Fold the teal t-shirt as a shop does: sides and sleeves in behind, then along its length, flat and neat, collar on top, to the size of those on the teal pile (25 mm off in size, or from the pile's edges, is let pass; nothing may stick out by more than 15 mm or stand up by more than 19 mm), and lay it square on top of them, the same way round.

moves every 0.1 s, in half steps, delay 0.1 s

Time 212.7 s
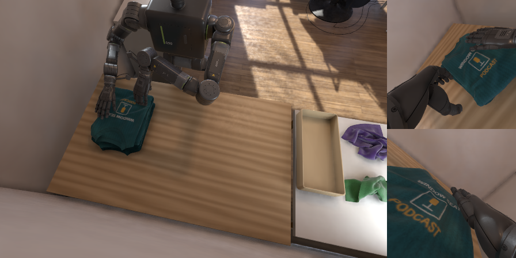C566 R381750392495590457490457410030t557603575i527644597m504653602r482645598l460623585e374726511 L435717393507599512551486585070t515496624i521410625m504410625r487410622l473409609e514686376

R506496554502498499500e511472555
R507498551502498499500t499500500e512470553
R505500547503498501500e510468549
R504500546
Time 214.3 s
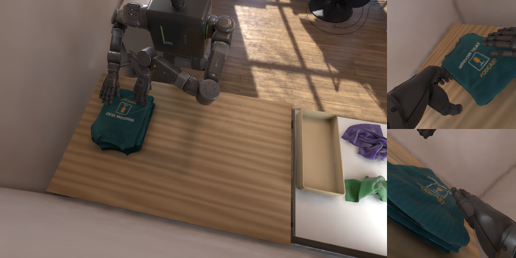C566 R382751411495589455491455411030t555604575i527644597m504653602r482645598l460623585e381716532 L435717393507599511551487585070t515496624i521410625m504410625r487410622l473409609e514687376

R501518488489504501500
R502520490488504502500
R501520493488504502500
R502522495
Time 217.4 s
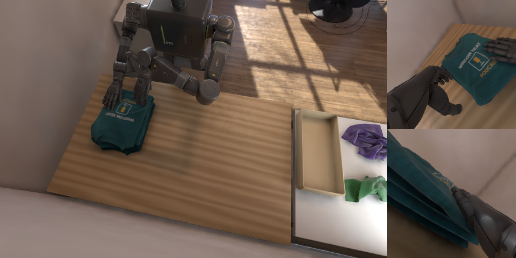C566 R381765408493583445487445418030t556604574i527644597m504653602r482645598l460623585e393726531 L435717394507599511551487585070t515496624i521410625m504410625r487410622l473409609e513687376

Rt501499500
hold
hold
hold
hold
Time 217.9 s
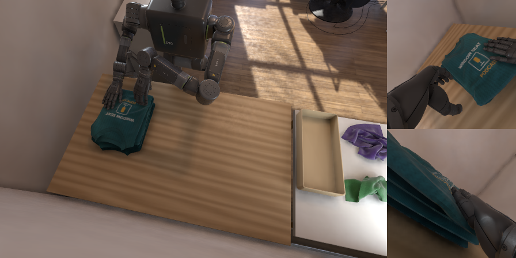C566 R381765408493583445487445418030t555604574i527644597m504653602r482645598l460623585e393726531 L435717393507599511551487585070t515496624i521410625m504410625r487410622l473409609e513687376

R500502500
R500492500501500502500
R502482499501500502500
R501472497501500502500
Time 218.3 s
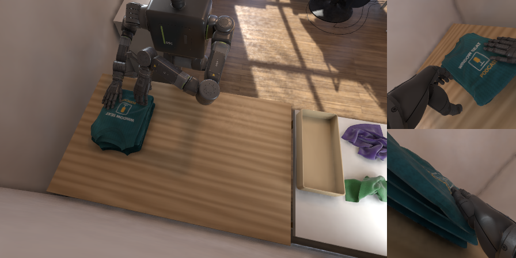C566 R381764408493584446487446417031t557603574i527644597m504653602r482645598l460623585e392725531 L435717393507599511551486585070t515496624i521410625m504410625r487410622l473409609e513687376

R499466498503500501500t500500501
R499464498503500501500t499501500
R499466498504500500500t498501500
R493470499504500500500
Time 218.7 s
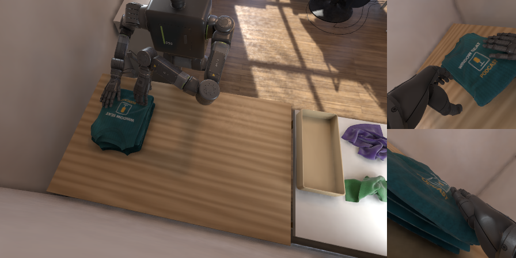C566 R380758408492585447488447416031t557603575i527644597m504653602r482645598l460623585e390724531 L435717393507599511551487585070t515496624i521410625m504410625r487410622l473409609e513687376

R471472497506502499500
R450474495509504500500e453472489
R426476494509504500500
R413480494506502499500
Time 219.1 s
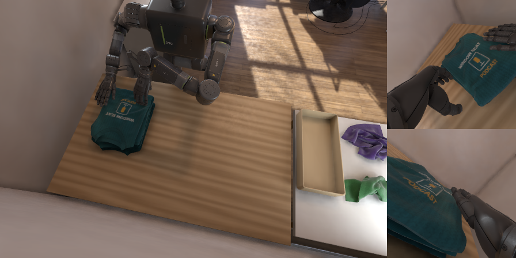C566 R374752408492587452486451414030t555604575i527644597m504653602r482645598l460623585e382719530 L435717393507599511551487585070t515496624i521410625m504410625r487410622l473409609e513686376

R413484494506502499500
R420490495506504499500
R431496494
R438500494503502501500
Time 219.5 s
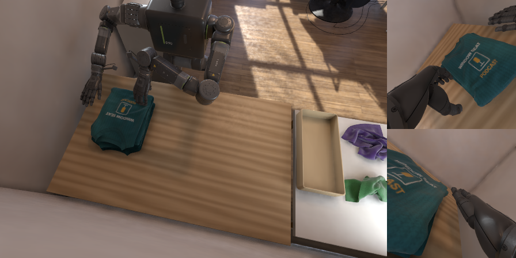C566 R356749407493590456484456412030t555604575i527644597m504653602r482645598l460623585e368706527 L434717393507599511551486585070t515496624i521410625m504410625r487410622l473409609e514686376

R448506496
R453508497501502502500
R460512496
R464512496
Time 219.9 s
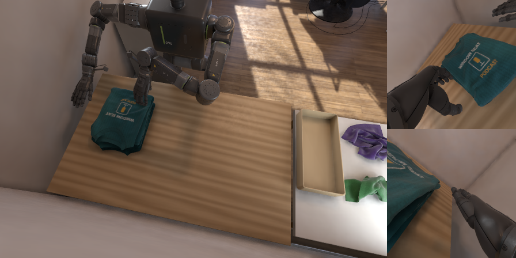C566 R344751407492590458483457411030t555604575i527644597m504653602r482645598l460623585e360697523 L435717393507599511551486585070t515496624i521410625m504410625r487410622l473409609e514686376

R471514497
R478512498503502501500
R487506498
R497500499500500500500
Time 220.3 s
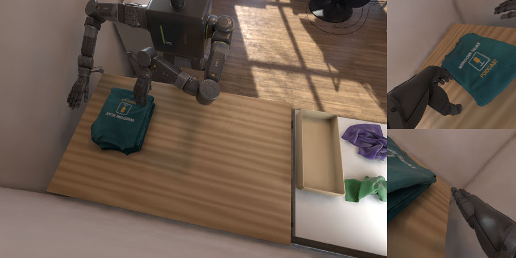C566 R336754406491591459482458411030t555604575i527644597m504653602r482645598l460623585e357693519 L435717393507599511551486585070t515496624i521410625m504410625r487410622l473409609e514686376

hold
hold
R502496499 L502498499
R502486499e499488498 L502488499e493508508
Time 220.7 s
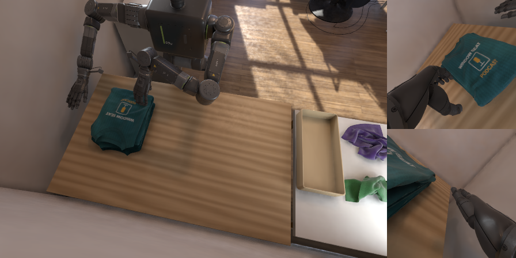C566 R336754406492590458482457411030t555604575i527644597m504653602r482645598l460623585e356693519 L435717393507599511551486585070t515496624i521410625m504410625r487410622l473409609e514686376

R502470499e497472499 L502470499e491510516
R502456499e497456499 L503456501e488502520
R503448501e496448500 L503450501e486496521
R503448501e496450500 L502450499e484494522
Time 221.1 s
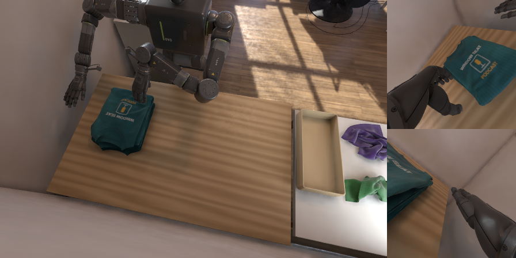C566 R336747406492590458482457411030t555604575i527644597m504653602r482645598l460623585e356687519 L435710393507599511551487585070t515496624i521410625m504410625r487410622l473409609e513687378

R502456499e496454497 L502456499e484494522
R501470497e497462495 L502470499e490500523
R502486499e500478496 Le492512523
hold
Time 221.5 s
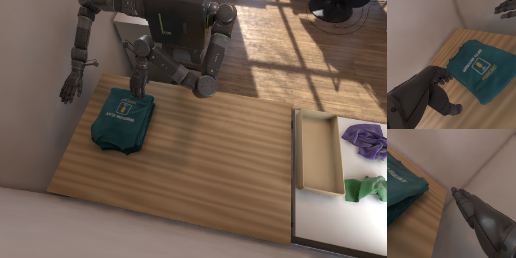C566 R336739406492590458482457411030t555604575i527644597m504653602r482645598l460623585e356678519 L435702393507599512551486585070t515496624i521410625m504410625r487410622l473409609e510687383

hold
hold
hold
hold
Rt511492504i499495506m500498502
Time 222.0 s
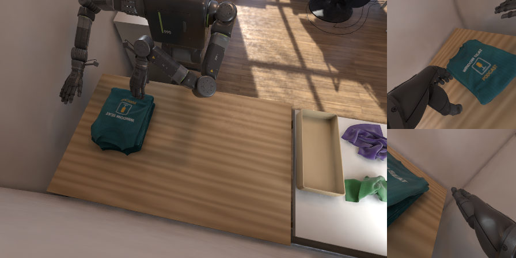C566 R336739406492590458482457411030t555604575i527644597m504653602r482645598l460623585e356677519 L435702393507599511551486585070t515496624i521410625m504410625r487410622l473409609e510688384

Rt523467520i497489512m500489510r501495506l501498502
Rt514438538i495474522m500475518r503483515l504494507
Rt480415545i496472520m500462519r504477517l507491510
Rt441414530m500467512r504471516l510485513
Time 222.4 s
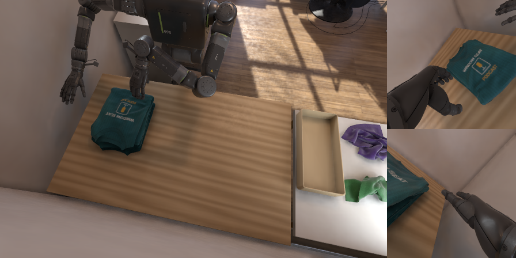C566 R336739406492590458482457411047t576575593i524632609m504641613r483639604l461621588e356677519 L435702393507599511551486585070t515496624i521410625m504410625r487410622l473409609e510688384

Rt449443512i499485507m500479505l507490509
Rt467470499m500491502r501486505
Ri499495502l502496503
Rt493496498
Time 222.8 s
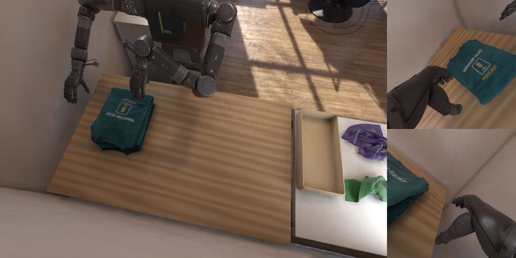C566 R336739406492590458482457411096t522492624i522607624m504608625r487610620l470607600e356677519 L435702393507599511551486585070t515496624i521410625m504410625r487410622l473409609e510688384

Rt496499500
R504496500t498507501i500497501m500497500r500496501l501498501 L502500499t500496500i500503500m500503500r500502500l500503501
R513492502502500499500t499513501i500492501m500492499r500490500l500494503 L502506504498500501500t500494500i500509500m500508500r500508500l500505501
R521490505503498501500t500516501i500489501m500489500r500487500l500492504 L503514510496498502500t500494500i500505500m500505500r500505500l500505500e504500498
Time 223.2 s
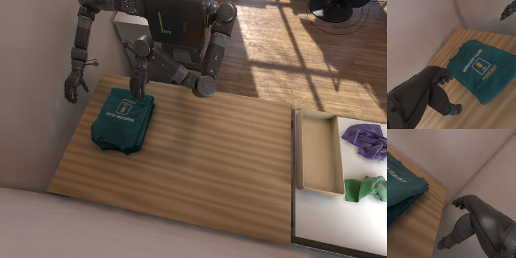C566 R336739406492591458482458411096t515492624i521604625m504605626r487604622l472603603e356677519 L435703393507599511551487585067t515494624i521412625m504412625r487412622l473411609e510688385

R529488507504498500500t500513500i500488500m500488500r500488500l500494503 L504518512495496503500t500494500i500505500m499505500r500504500l500502500e506496494
R532486508504498500500t500513500i500489500m500488500r500488500l501496502 L504522512494496506500t500499500i500501500m499500500r500504500l499499499e507496496
R536488508504496500500t500506500i500489500m500488500r500487500l501493503 L503526514494496506500t500491500i500505500m500503500l499501498e509496495
R539486509504496500500t500506500i500489500m500488500r500494500l500488503 L503528514493496504500t500498500i500502500r500502500l499494498e505488493
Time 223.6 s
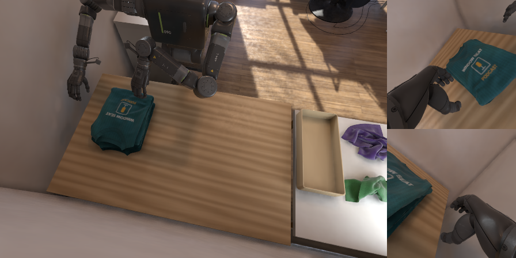C566 R342737408492592461484460410064t515509624i521588626m504589625r487588621l472596607e358677522 L435707396504600507550492586056t515488624i521418625m504417625r487418622l473418611e512688383

R541488512505496497500t500506500i500499500m499500500r500497500l500490502 L503530514491496505500t500493500i500504500r500501500l499499498e503488494
R541488514505496497500t501519498i500494499m500499499r500498500l500493500 L502532517491496505500t500501500i500501500m500502500l500500499e501496497
R543490513506496499500t500501500i500498500m500497500r500497500l500498500 L502532517491496505500i501500500l500503500
R544492515506496499500t500507499i500492499m500493499l500498500 L502534517491496505500t500503500i500499500
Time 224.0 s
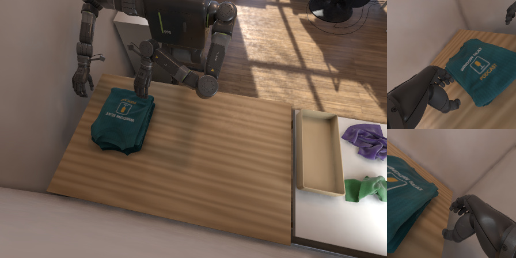C566 R350735410494593464486463408051t515518624i521582625m504584625r487582621l473584609e359677525 L435713399501600502547498588047t515483624i521422625m504420626r487420622l472417609e513686383

R544492515506496499500t499492501i500500501m500497500 L503534519491494505500
R545494517506496499500i500501500 L503534519489494506500
R545496517506496499500 L502534517489496506500
R543498518504496500500 L501534515489496506500
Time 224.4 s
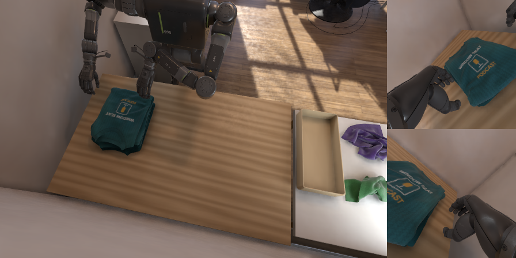C566 R359734414496595468488468406047t515517624i521578626m504579625r487580622l473582609e362678528 L435721402498600494544506590050t515486624i521421625m504421626r487420622l472418609e512691385

R542502519504496500500 L501534515491496505500
R539504518504496500500 L501532515491496505500
R538506516504496500500 L500530513491496505500e492526520
R536506517 L500530513491496505500e494538528
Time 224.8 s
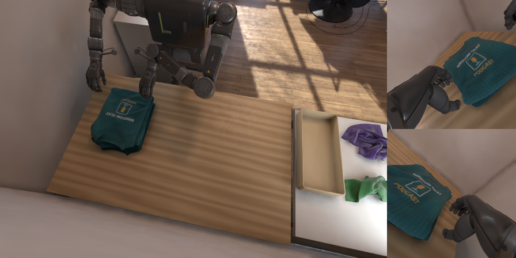C566 R368734419497596471491471405050t515515624i521579625m504580625r487580622l473582609e365679532 L435728406494599487541514590050t515486624i521421625m504421626r487420622l472418609e511695388

R534508518502496499500 L500526513493496504500e496538527
R532510517504496498500 L501524511493496504500e495532525
R528510515 L500520509493496504500e496526522
R524508512503498501500 L499520507493498504500e497524520
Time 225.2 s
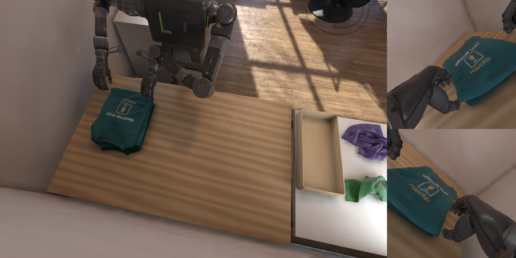C566 R375736423498596473493473404050t515515624i521579625m504580625r487580622l473582609e369680535 L434734409492598481538521590050t515486624i521421625m504421626r487420622l472418609e511703393

R522508511 L501518506495498503500e499524519
R518508509502498499500 L501514506496498502500e499522519
R511504503 L501508502
hold
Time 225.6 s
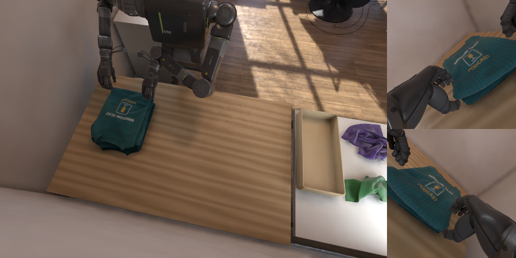C566 R379738426499597474494474404050t515515624i521579625m504580625r487580622l473582609e372682537 L434738411490597476535526590050t515486624i521421625m504421626r487420622l472418609e511708397

hold
hold
hold
R502504499 L502504499e500508509
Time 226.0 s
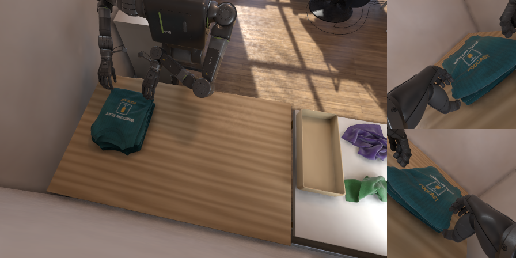C566 R380738426499597474494474404050t515515624i521579625m504580625r487580622l473582609e372682537 L434739410490597476535526590050t515486624i521421625m504421626r487420622l472418609e511708397

R502512499 L502510499e505516513
R502518499 L501518497e507518517
R502520499 L501522497e508520516
R502522499 L501522497e507518517
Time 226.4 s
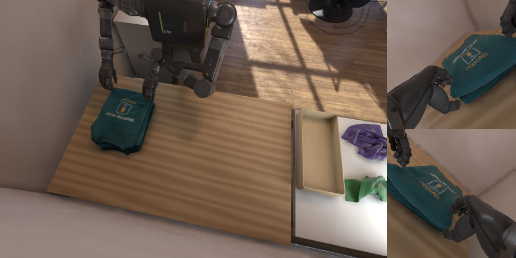C566 R380742426499597474494474404050t515515624i521579625m504580625r487580622l473582609e372683537 L434742410490597476535526590050t515486624i521421625m504421626r487420622l472418609e513712400

R502524499 L502524499e508520519
R502520499 L502522499e508518519
R502520499 L502520499500500500500e508518519
R501518497 L501518497
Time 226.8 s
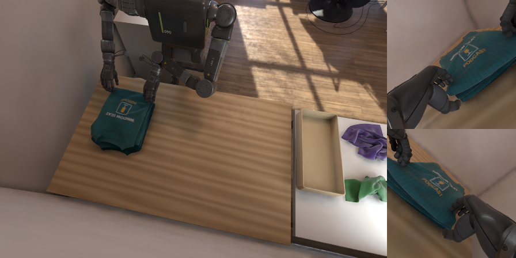C566 R380746427499597474494474404050t515515624i521579625m504580625r487580622l473582609e373686537 L434746411490597476535526590050t515486624i521421625m504421626r487420622l472418609e515715403

R501514497 L501514497
L502508499
R502502499
hold
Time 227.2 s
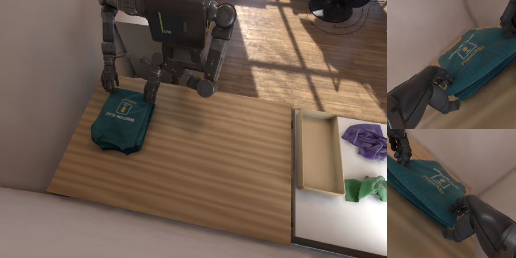C566 R380749427499597474494474404050t515515624i521579625m504580625r487580622l473582609e374687537 L434749411490597476535526590050t515486624i521421625m504421626r487420622l472418609e516716404

hold
L501500497
Rm500499501
hold
Ri501500501
hold
Rt501503500i500497500m500496500r500497500l500498500 Lt500497500i500503500m500503500r500503500l500502500
R502498495t501505500i500494500m500494500r500495500l500496500 L500500496t500495500i500505500m500505500r500505500l500504500
R502498492i500494500m500494500r500495500l500495500 L499500494i500505500m500505500r500506500l500504500
R502500492t500504500i500494500m500494500r500495500l500495500 L500498491t500496500i500505500m500505500r500506500l500504500
